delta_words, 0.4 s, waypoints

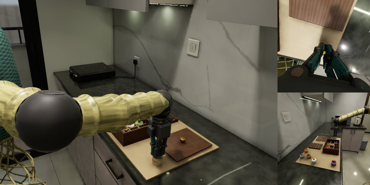R 98 582 746, 1 100 0, 52 0 -86, 9. Base. Camera 656, 1 39 92, 100 -3 0

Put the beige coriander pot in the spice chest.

R up 12 tipaway 0 close 9 B500500500
